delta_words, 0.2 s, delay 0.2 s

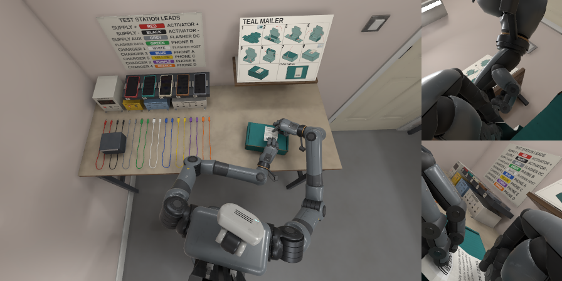R 327 1015 511, -38 88 27, -74 -47 48, 0, tips 23 44 81, 24 48 124, 6 44 75, -13 40 67. L 311 1022 440, 27 42 87, -26 90 -36, 0, tips 16 -41 122, 24 -51 124, 6 -57 126, -13 -53 121. Base. Camera 1940, -3 91 41, 100 3 0

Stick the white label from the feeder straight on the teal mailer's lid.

R left 5 down 4 away 1t500500499i500500500m500500500r500500501 L down 3 tipaway 0t502493498i500506498m500499500r500500500 B500500500
